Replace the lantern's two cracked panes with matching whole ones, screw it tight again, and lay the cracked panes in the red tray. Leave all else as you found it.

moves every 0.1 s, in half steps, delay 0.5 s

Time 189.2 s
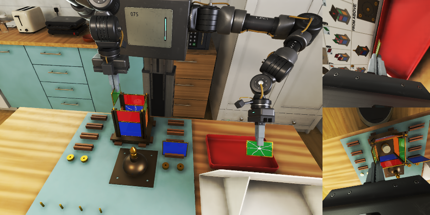C539 R460597400500600500599500490002e407508427 L590632365494572431507569572002e643557448

R500506503
R501508501
R500510500
R500510500
R499512501
R499510501
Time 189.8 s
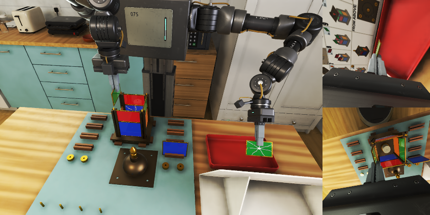C539 R460598400500600500600500491002e407508427 L590632365494572431507569572002e643557448

R499508501
R500504500
R500502500
hold
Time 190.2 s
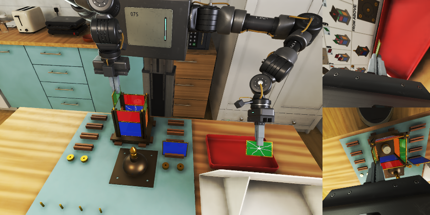C539 R460600400500600500600500491002e407509426 L590632365494572431507569572002e643557448

hold
R499510501 L499510501
R499522501 L499520501
R500538500 L500528500
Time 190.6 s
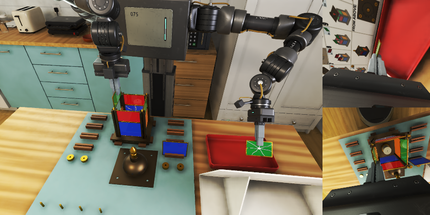C539 R460601400500600500600500491002e408510425 L590632365494572431507569572002e643557448

R500544500 L500530500
R500542500 L500530500
R500530500 L499526501
R500522500 L499524501e498512496
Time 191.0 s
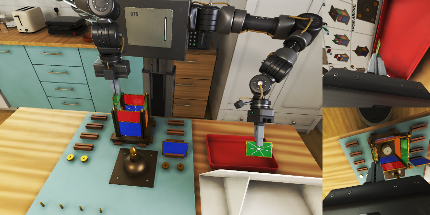C539 R460604400500600500600500491002e407512425 L590635365494572431507569572002e642557448

R500518500500500500520 L500522503500500500520
hold
L500502500
R499500501
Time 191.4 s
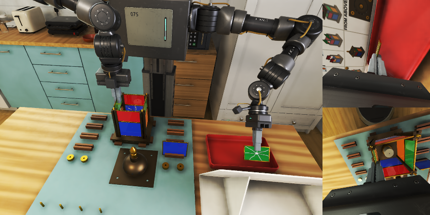C539 R460612400500600500600500491002e408517422 L590641365494572431507569572002e642559445

hold
hold
hold
L500502506
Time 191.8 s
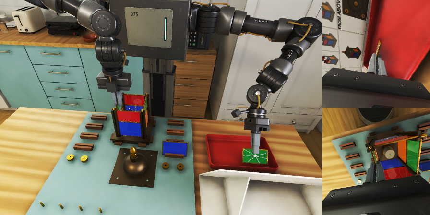C539 R460614400500600500600500491019e408519421 L590644365494572431507569572017e641560445

L500504514
L502506521
L501506523
L501508523
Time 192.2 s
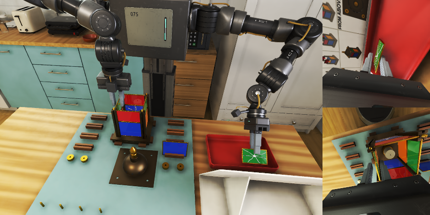C539 R460614400500600500600500491022e408519421 L590644365494572431507569572022e641560445

L502508518
L502504510
hold
hold
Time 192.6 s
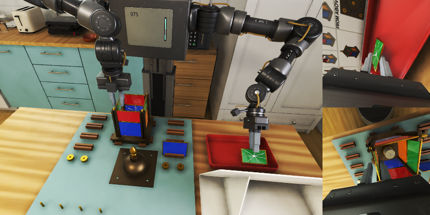C539 R460614400500600500600500491022e408519421 L590645369494572431507569572022e642561447

R500484500 L499488504503500500500
R500464500 L499472507508500500500
R501442501 L495454509517500499500
R503434506500502500500e502452524 L490444507524500498500
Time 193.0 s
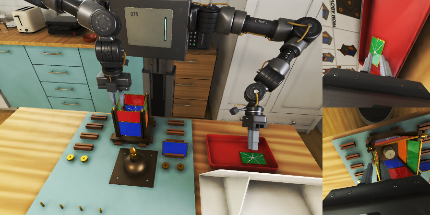C539 R460614400500600500600500491022e408519421 L590646371494572431507569572022e643561449

R507446507500510500500 L476434496530500498500
R509466508500518500500 L463428487534500496500
R509484505500528500500 L454426482538500495500
R506492505500534500500 L449428485538498495500
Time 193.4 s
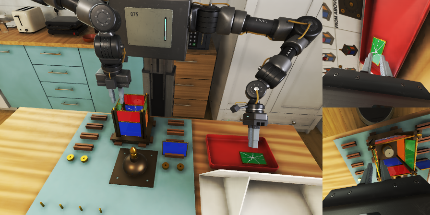C539 R460608400500600500600500491022e408515423 L590641372493576436507565576022e643559450

R507496507500538500500 L436428495535498495500e431426407
R509496508500538500500 L427432508531500496500e424412420
R509496511500538500500 L417440521525500496500e420398436
R509498511500538500500 L412448530523500497500e416404446
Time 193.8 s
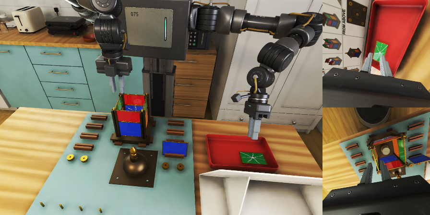C539 R462599402500600500598500479022e408509426 L583627371495589454509546588022e637551435

R510498510500538500500 L408452534520500497500e419422454
R512500508500538500500 L405454537518500498500e415424461
R513500510500538500500 L406456538517500499500e414430469
R512500511500538500500 L406456538517500499500e419444473
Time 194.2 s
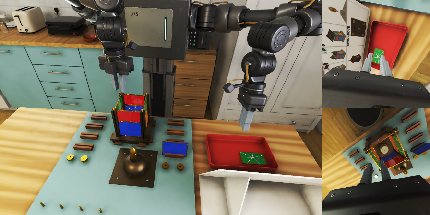C539 R464598403500600500586500450022e409510425 L567612373497597476509524597022e622534419

R512500511500538500500e507498501 L411460537517502499500e421458475
R512500511500538500500e512484508 L417462532517502499500
R513498510500538500500e510484507 L434470526514500500500
R513498510500538500500e507494501 L454478520510500501500
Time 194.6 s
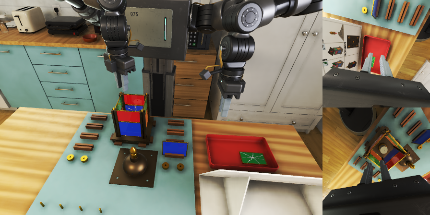C539 R467598405500600500569500428022e411511424 L547602380499599488509512599022e604517411

R513500510500538500500e506504497 L476488511
R513502510500538500500e504506496
R510502510500538500500e504506496
R509504508500538500500e504506496
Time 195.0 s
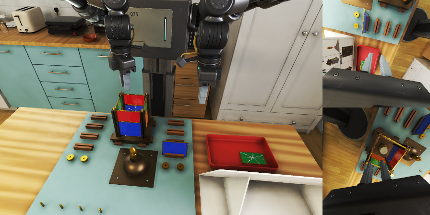C539 R469598407500600500546500411022e413509425 L532595387500600499509501600022e589510407

R507504507500540500500e504508496
R507506507500538500500e504508496
R509510508500532500500
R510518510500526500500
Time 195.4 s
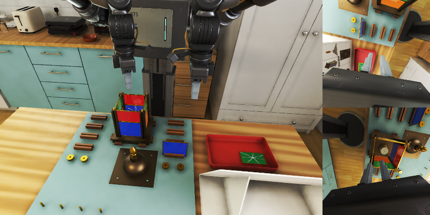C539 R471598409500600500524500403022e414510424 L530594387499600500509500600022e587509407

R509522508500516500500
R504524504
R501520501
R501512501
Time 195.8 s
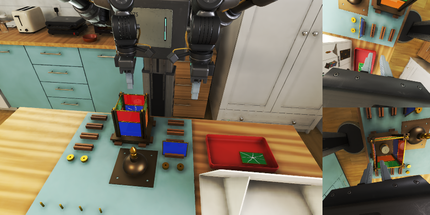C539 R473600411500600500495500400022e416511423 L530594387499600500510500600022e587509407

R500506500
R500502500
hold
hold
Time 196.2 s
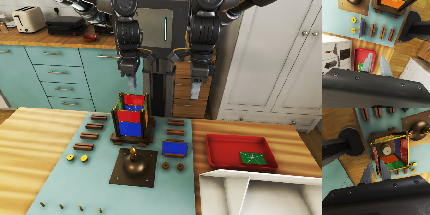C539 R474604411500600500490500401022e417515422 L530594387499600500510500600022e587509407

hold
R500510500
R501520501
R500530503
R500534503500498500500
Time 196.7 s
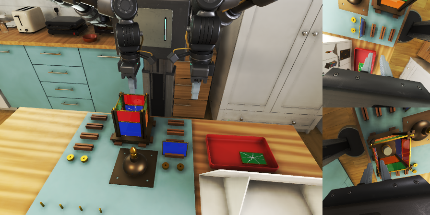C539 R474605411500600500490500400022e417516421 L530594387499600500510500600022e587509407

R500530500
R500524500
R500514500
hold
hold
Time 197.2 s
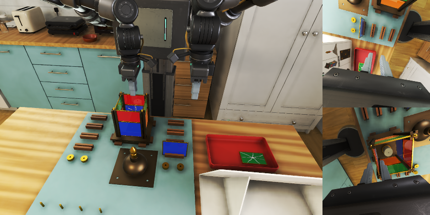C539 R474610412500600500490500400022e418520419 L530594387499600500510500600022e587509407

R500498500500500500478
hold
hold
hold
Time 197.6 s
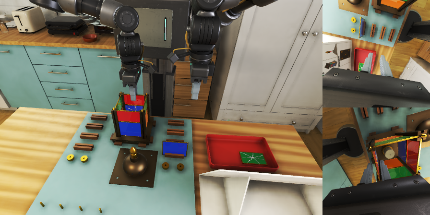C539 R474614412500600500491500400022e418522418 L530594387499600500510500600022e587509407

hold
hold
hold
hold
R499488501
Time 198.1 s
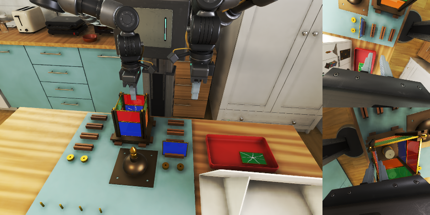C539 R474614412500600500491500400002e418522418 L530594387499600500510500600022e587509407

R499474501
R500456500
R500442500 L497500503
R499426501e492444526 L485500508
R493420502e490428537 L466502515
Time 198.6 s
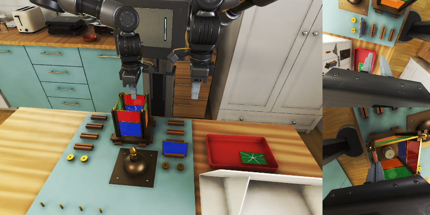C539 R474613412500600500491500400002e418521419 L530594387499600500510500600022e587509407

R462436500e466434542 L444502524
R425462498e432460537 L426504532
R398486497e409486530 L412504535
R388498496e405498528 L405506537
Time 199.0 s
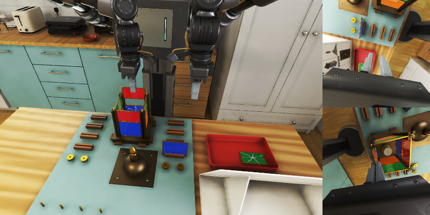C539 R474602412500600500491500400002e417513422 L529594388499600500510500600022e586509406

R388504496e405504531 L406506538
R391502496e408506537 L408506540
R395500497e413508539 L409504541500500500500
R394500496e418508543 L408506542
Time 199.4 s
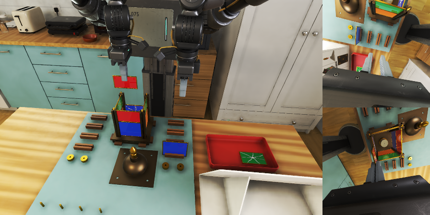C539 R458592411500600500491500400002e405504430 L513595395500600500510500600022e574507403

R397502496500502500500e425510545 L408506540
R402502496e436502547 L409508538
R423502497e459490541 L426518532
R448498497e475490529 L448530523
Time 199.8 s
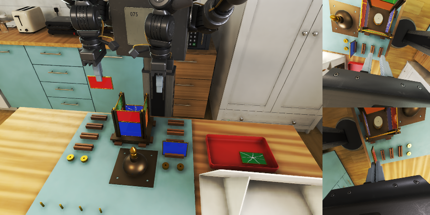C539 R438593411500600500491500400002e385505438 L496596402500600500509500600022e554506401

R476498499e488496516 L475532512
R494498500 L494526503
L500516500
L500510500
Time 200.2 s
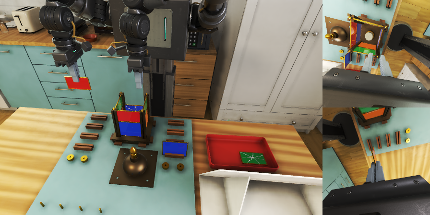C539 R417594410501600500490500400002e372506447 L476600411501600500509500600022e536507403

hold
hold
R500500500
hold
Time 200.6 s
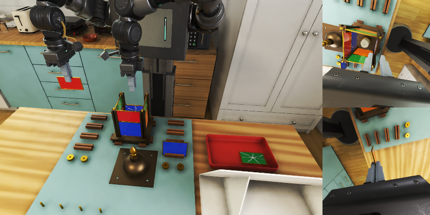C539 R415593410500600500490500400002e370505449 L474604412500600500509500600022e531511402

hold
hold
hold
L501500501
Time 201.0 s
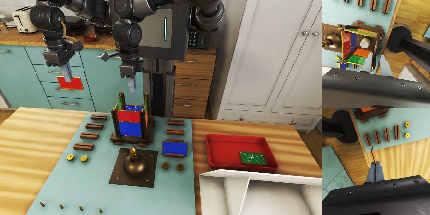C539 R415593410500600500490500400002e370505449 L474605412500600500510500600022e530512401

hold
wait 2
L500518500
L501536501
L503558500
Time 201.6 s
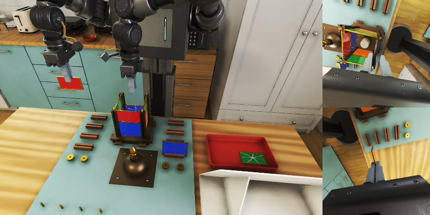C539 R415593410500600500490500400002e370505449 L474605412500600500510500600022e531512401

L501572499
L501574499
L501564501
L501550501
L500534500
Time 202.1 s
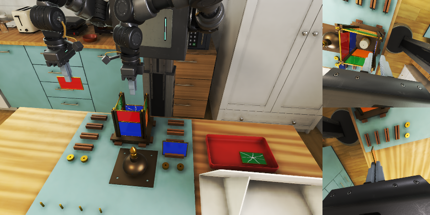C539 R415593410500600500490500400002e370505449 L474610412500600500510500600022e529517399

L500518500e496508499
L500506500
hold
L501500501500500500478
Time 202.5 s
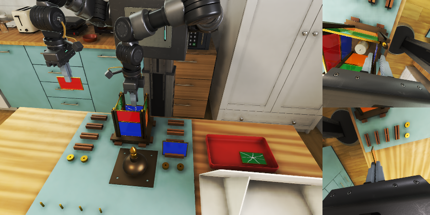C539 R415593410500600500490500400002e370505449 L474624412500600500510500600022e526527396

hold
hold
hold
hold
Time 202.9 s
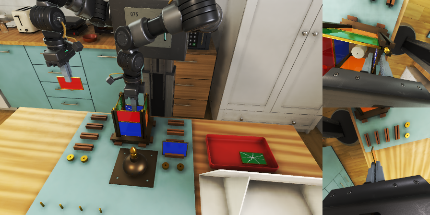C539 R415593410500600500490500400002e370506449 L474628412500600500510500600022e526528396

hold
hold
hold
L500488500
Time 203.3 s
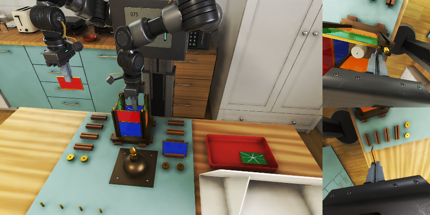C539 R415593410500600500490500400002e370505449 L474628412500600500510500600002e526528396

L500472500
L500452500
L501436501
L501420501
L500410500e519434523
L500406500e521432528
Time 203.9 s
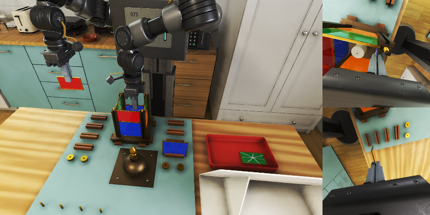C539 R415593410500600500490500400002e370505449 L474626412500600500510500600002e526527396

L500408500e519436529
L501408499e521440531
L508412494e526444530
L536440473497500500500
